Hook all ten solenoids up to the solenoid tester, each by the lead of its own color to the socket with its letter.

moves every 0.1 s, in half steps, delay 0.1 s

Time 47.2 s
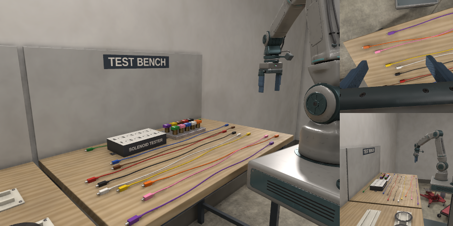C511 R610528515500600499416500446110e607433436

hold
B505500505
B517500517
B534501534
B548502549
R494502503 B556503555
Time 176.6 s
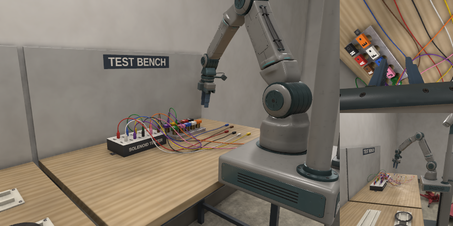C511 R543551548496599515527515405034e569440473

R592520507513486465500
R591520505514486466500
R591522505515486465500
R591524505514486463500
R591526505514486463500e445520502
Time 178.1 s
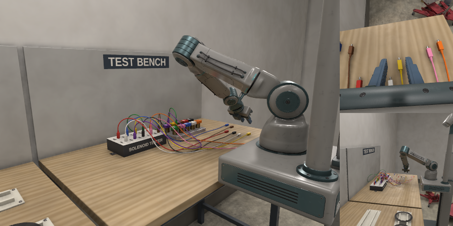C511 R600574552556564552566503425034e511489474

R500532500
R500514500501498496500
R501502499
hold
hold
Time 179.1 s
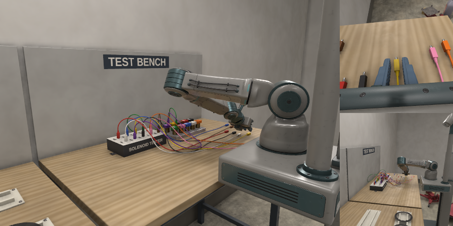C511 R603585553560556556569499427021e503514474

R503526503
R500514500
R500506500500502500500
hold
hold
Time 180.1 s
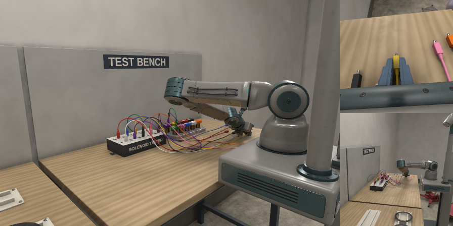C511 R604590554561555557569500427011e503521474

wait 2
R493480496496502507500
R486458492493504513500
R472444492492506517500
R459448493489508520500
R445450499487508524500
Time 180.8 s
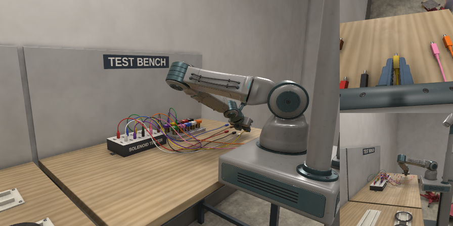C511 R601584553558562553567502426011e507503476

R439454504487508527500
R434458507487508527500
R422460510486510528500
R410456514485510533500e656392511
R401454517485512535500e633426508
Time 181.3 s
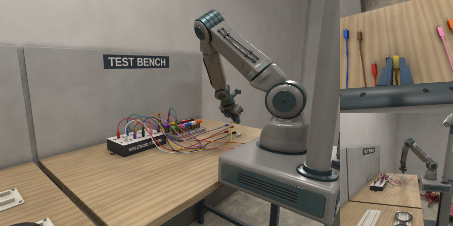C511 R585573553546579541560507420011e538458478

R395458515483512537500e603456510
R395462515482512535500
R394464516480510537500
R393466517482510538500
R393468517482512538500
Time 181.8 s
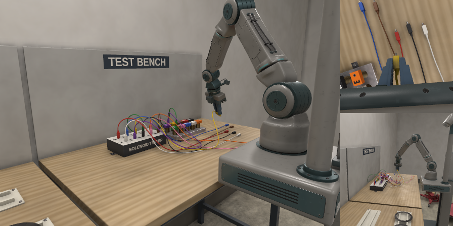C511 R559562557523594525549511413011e562447480

R394472516483512537500
R393472517483512537500
R394474519483512537500
R394474519482512538500
R393478517480510537500
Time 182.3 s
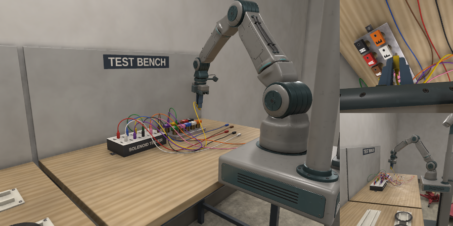C511 R532554562494599510536512407011e567449487

R393480517482510535500
R395494517483512537500
R402516516483512537500
R428546513485512535500
R462574507485510533500
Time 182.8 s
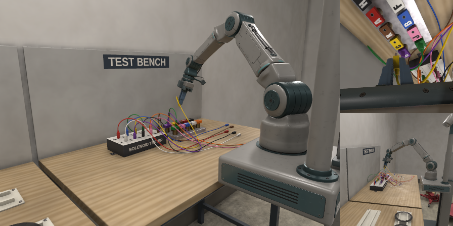C511 R506551566464593497524506403011e567459498

R490582501487510527500
R503572500490508521500
R503548500494504511500
R501524499
hold
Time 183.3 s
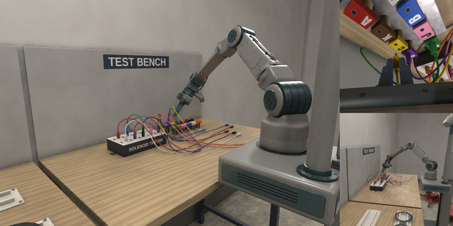C511 R501567567445583491516500401011e573470509

R501500499500500500500
hold
R501502501
R501508499
R501516499
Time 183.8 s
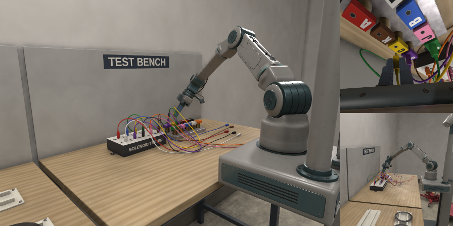C511 R501567567445583491516500401011e573470510

R501518499
R501516501
R501516501
R500518500
R500522500
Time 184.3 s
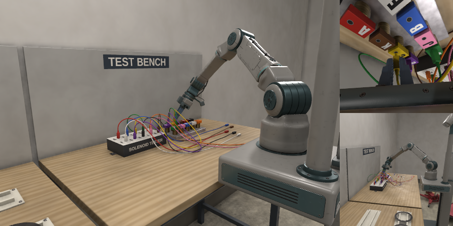C511 R501571567445583491516500401011e573472511

R501524499
R500530500
R500534500
R500530500
R500526500
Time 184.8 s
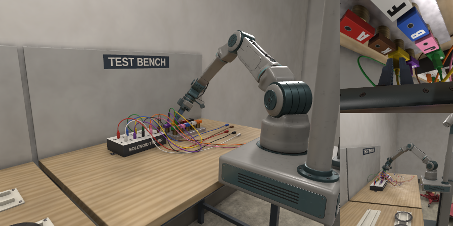C511 R501574567443582491516500401011e574474513

R500516500
R500506500
R500504500
R500502500
hold
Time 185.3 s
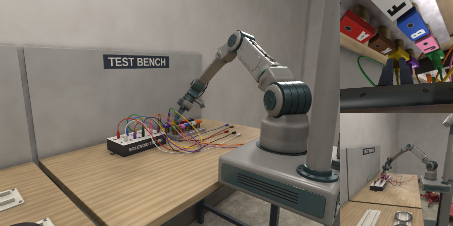C511 R501574567444582491516500401011e574474512

hold
R500502500500500500510
R500502500500500500509
hold
R499500499
R506490500
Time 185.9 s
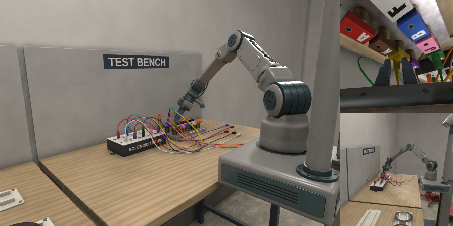C511 R501574567444582491516500401020e574474512

R518472501e503478486
R534450506503500494500e503462475
R545432505508496483500
R555422507513492473514
R564414507514490469500
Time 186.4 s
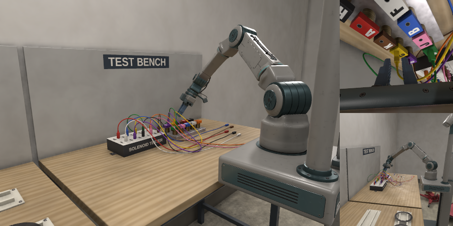C511 R507565568448585492517502401020e574467507

R576424500515490467500
R595450490517488466500
R609478481515488465500
R614496476515488465500
R614504473515490465500
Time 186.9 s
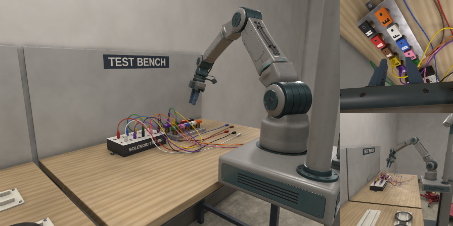C511 R528550567474597501528509404034e573453493

R613510468517490463500
R613514468517490463500
R613518468517488466500
R613518468517488466500
R613518468515490465500
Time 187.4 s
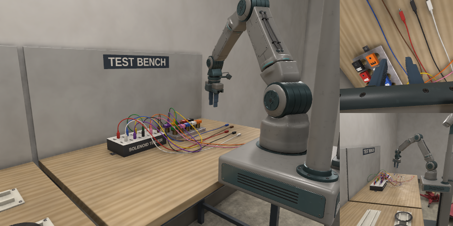C511 R557553559504599515540512409034e575444481

R610520468515490465500
R610522468515490465500
R610524468517490463500
R610526468517490463500e443506486
R596524471515490467500e425516493
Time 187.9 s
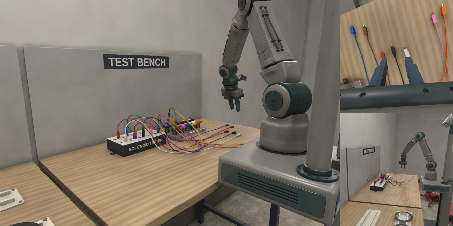C511 R586558551530590530552511415034e572440473

R573520477513492476500
R555516484508494483500
R547518487507496484500
R547518487506496483500
R542518486506496483500
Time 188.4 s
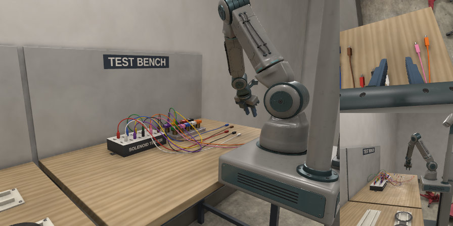C511 R604563545545579541559508420034e551447474

R544516487507496484500e346648516
R545516489508494486500e384646523
R545518491508494486500e422630527
R542528491508494483500e439632530
R538550490510494479500e442660527
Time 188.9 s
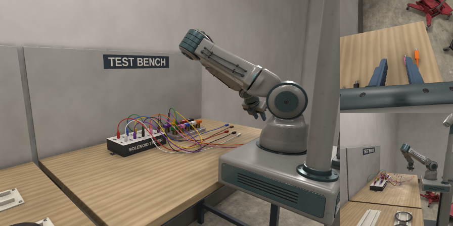C511 R615567542553570548564504423034e518481479

R528562491511494477500e451680516
R517560494510494482500
R506544497507496487500
hold
R500508500
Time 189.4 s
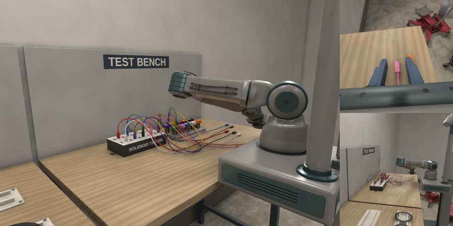C511 R621580541561557556568499427034e507520481

R500500500500500500500
hold
R500500500500500500487
R504512504
R509526508
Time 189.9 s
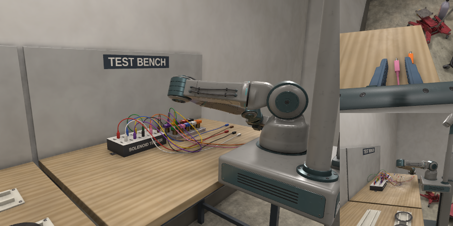C511 R621580541561556556568499427020e507520481

R510536510500498500500
R509540508
R504536504
R501528501
R500516500
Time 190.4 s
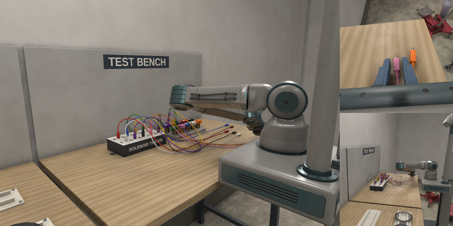C511 R623589543560556556569499427021e508530483

hold
R500506500
R500506500497500500479
hold
hold
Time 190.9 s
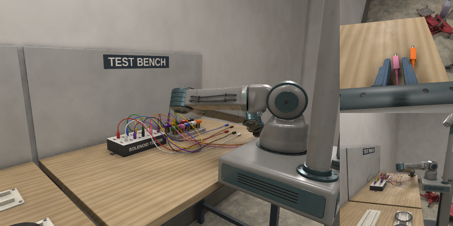C511 R623590543561556557568499427020e508532483

R503506497499500501500
hold
hold
R497484492496502504500
R489460489493504510500
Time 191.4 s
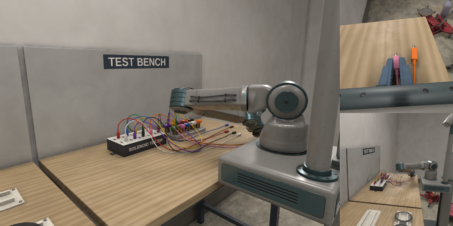C511 R623590543560556557569500427011e508532483

R469442492490506518500e507350501
R449442495489508523500
R439448499487508524500
R438456503487508524500
R438466506489508523500
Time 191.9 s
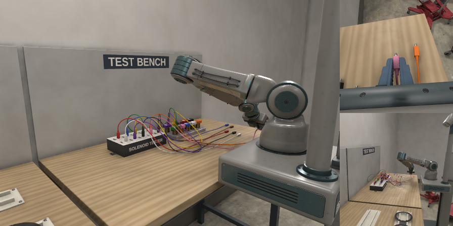C511 R614579541554569549565504424011e512496481

R435470506489508523500
R434472507490508521500
R435470512490506521500
R434470513492506523500e664394491
R421466514489508528500e646426490
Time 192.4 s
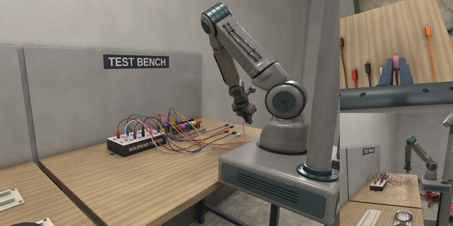C511 R597571542543582538558508419011e544452476

R402464513485512533500e620452492
R388462513482512535500e593470497
R384462515480510537500e564486504
R383466516482510538500
R384468517482510538500
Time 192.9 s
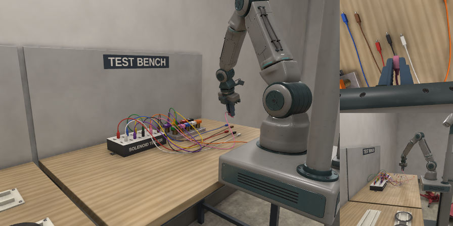C511 R573562546522594525548512413011e571440474

R384470517482512538500
R384472517482512538500
R383476516480512537500
R384476517482512538500
R384480517482512538500
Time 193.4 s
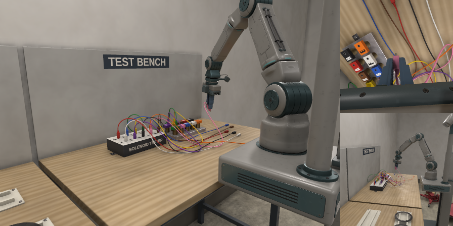C511 R544553551492599509535511407011e575442479

R384482517483512537500
R387500517482512535500
R395524517482512535500
R429556512483512534500
R469580506486510531500
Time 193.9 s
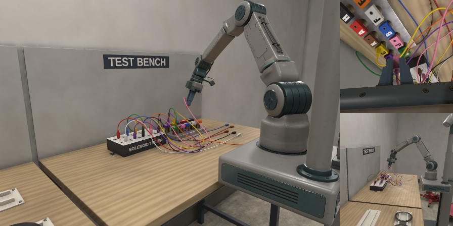C511 R516551555462592496523505403011e575451491

R497582500489508525500
R504570501492506517500
R503544500496504510500
hold
hold
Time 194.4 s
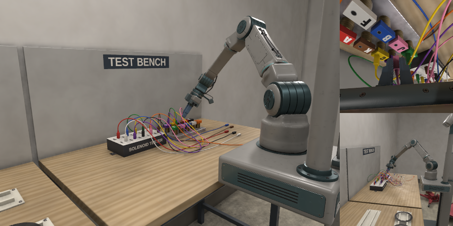C511 R512567556445583491516500401011e582462504

hold
hold
R500510500
R499518499
R499520499
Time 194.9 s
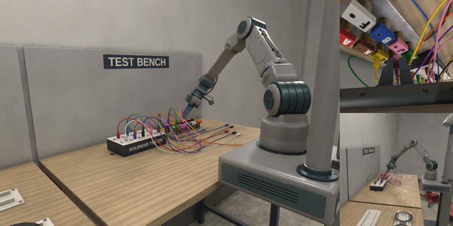C511 R512568556444583491516500401011e582462504

R500518500
R503516500
R500520500
R500520500
R499526499
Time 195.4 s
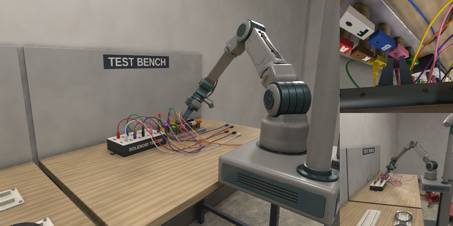C511 R512572556444582491516501401011e582464507

R499528499
R499528499
R499528499
R499526499
R499516499
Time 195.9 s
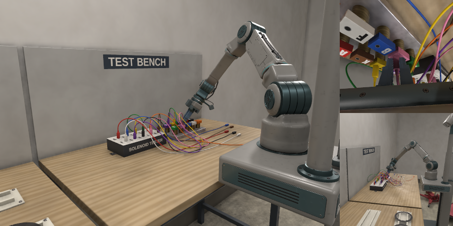C511 R512574556443582491516501401011e583466508

R499506499
R499504499
hold
hold
R500500500500500500500
